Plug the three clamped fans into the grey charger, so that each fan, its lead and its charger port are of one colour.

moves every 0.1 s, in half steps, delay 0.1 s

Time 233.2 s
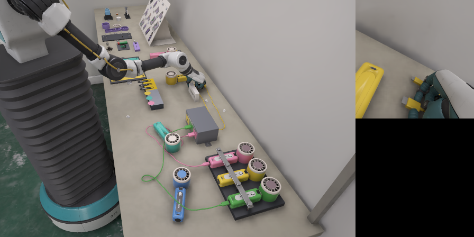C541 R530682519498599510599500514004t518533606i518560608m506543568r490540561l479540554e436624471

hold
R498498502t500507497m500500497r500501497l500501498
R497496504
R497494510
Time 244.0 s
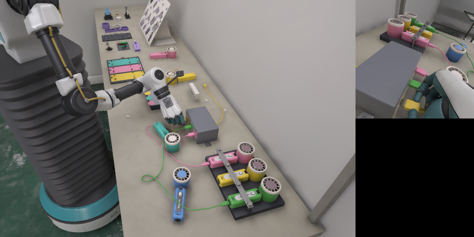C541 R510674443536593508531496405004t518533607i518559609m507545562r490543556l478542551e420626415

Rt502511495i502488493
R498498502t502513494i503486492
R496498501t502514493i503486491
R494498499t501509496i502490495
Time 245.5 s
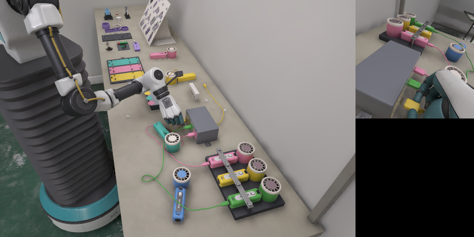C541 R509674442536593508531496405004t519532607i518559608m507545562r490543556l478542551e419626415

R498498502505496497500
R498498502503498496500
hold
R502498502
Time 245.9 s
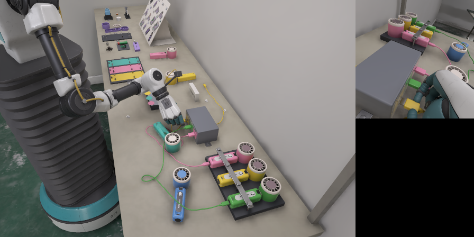C541 R509674442538592510532497405004t519532607i518559608m507545562r490543556l478542551e419625413

R504496503
R503496505
R503498505
hold
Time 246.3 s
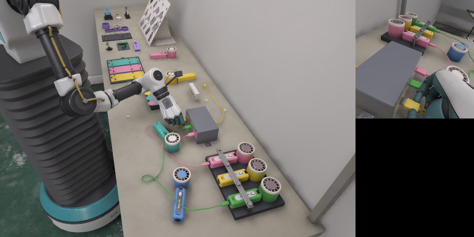C541 R510674443537592510532497405004t519532607i518559608m507545562r490543556l478542551e419625414

R504496503
hold
R502498502t500508496i502491495
Rt500510495i502490494
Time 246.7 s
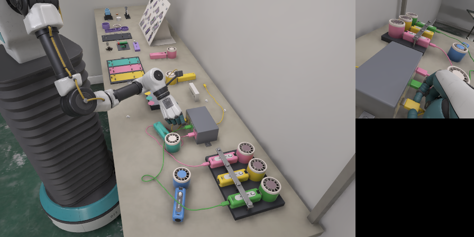C541 R510674443538592510532497405004t519532607i518559608m507545562r490543556l478542551e419625414

Rt500511494i502488493
Rt501513493i503487492
Rt501518489i504482488
R503496505502500500500t502523486i505478484
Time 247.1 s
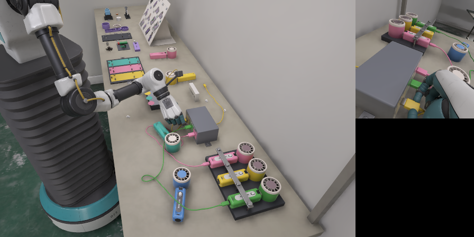C541 R510674442538592510531497405004t518533606i523559609m507545562r490543556l478542551e419625414

R507496509t503525484i501475480
R505496507i504475481
R505496505i506475480
Rt504526482i506474479
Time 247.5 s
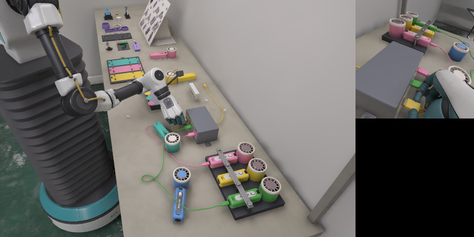C541 R511674443537592511532498405004t517533607i518559609m507545562r490543556l478542551e420625414

hold
hold
R505498505
R509498505
R509498507500498500500
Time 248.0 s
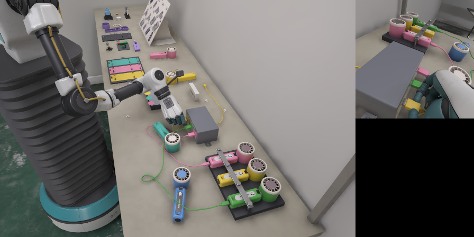C541 R511674443537592511532498405004t517533607i518560609m507545562r490543556l478542551e420625415

R509496507
R509496507
hold
hold
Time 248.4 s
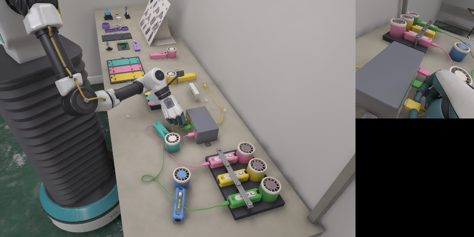C541 R511674443537592511532498405004t517533607i518560609m507545562r490543556l478542551e421625415

hold
hold
R507496507
R511496508
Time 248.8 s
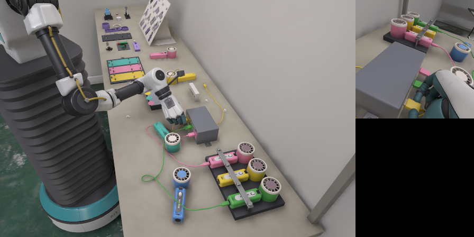C541 R511674443537592511532498405004t517533607i518560609m507545562r490543556l478542551e421625415

R511496508
R511496508
hold
hold
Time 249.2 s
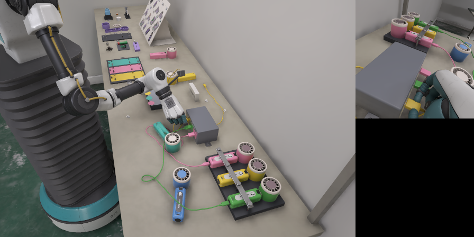C541 R512674443537592511532498405004t517533607i518559608m507545562r490543556l478542551e421625415

R503496505
R497496504
hold
R497498504t504521487i505479485
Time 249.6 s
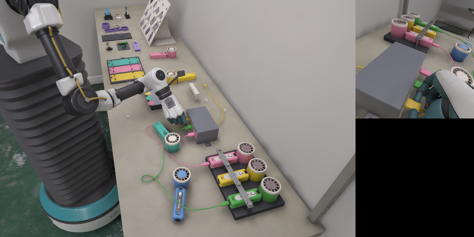C541 R512674443537592511532498405004t517533607i518560609m507545562r490543556l478542551e421625415

R499496504t501508496i501492496
Rt500499500i500501500
Rt500497500i500503500
R499492504t500495500i500505500
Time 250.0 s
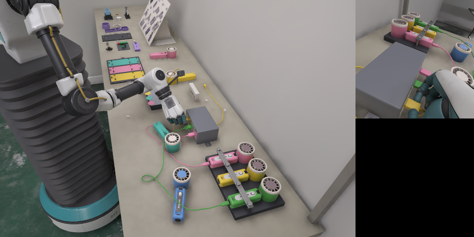C541 R512674444537592511532498405006t518532607i518561609m507545562r490543556l478542551e421625415

R500486502
R496476499t500498500
R486464496m500499504r500499502l500499501
R479456495i500501499m500498507r500498506l501498505
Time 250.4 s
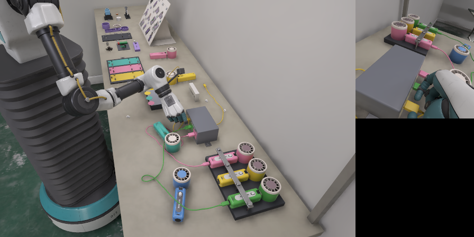C541 R511670443537592511532498405011t518528607i518565609m507545563r490543556l478542551e421623412

R475456494i500500499m500498508r500499504l500499504
R474464496t500501499m500500506r500498506l501498504
R484478498m500501505r500499505l501499504
Rl501499504
